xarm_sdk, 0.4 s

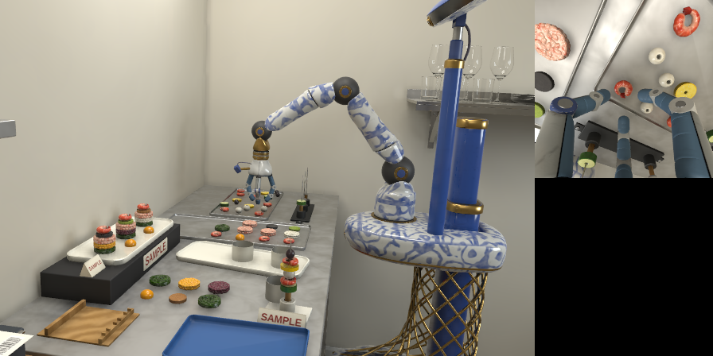R 549 20 70, 0 0 -100, 5 -100 0, 44, tips 0 -30 147, 26 15 147, -26 15 147. Base. Camera 233 1734 498, 16 -97 -20, -98 -17 4
arm.set_servo_cartesian([549.2, 20.2, 69.9, 179.8, 0.1, 3.0])
arm.set_gripper_position(262)
arm.move_thumb(0.0, -29.6, 146.7)
arm.move_index(26.1, 15.4, 146.6)
arm.move_middle(-25.8, 14.8, 146.8)
base.move(0.0, 0.0, 0.0)

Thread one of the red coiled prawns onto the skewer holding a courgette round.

arm.set_servo_cartesian([548.2, 20.0, 25.0, 179.8, 0.0, 3.0])
arm.move_thumb(0.0, -29.7, 146.7)
arm.move_index(26.2, 15.4, 146.5)
arm.move_middle(-25.9, 14.7, 146.8)
base.move(0.1, 0.0, 0.0)
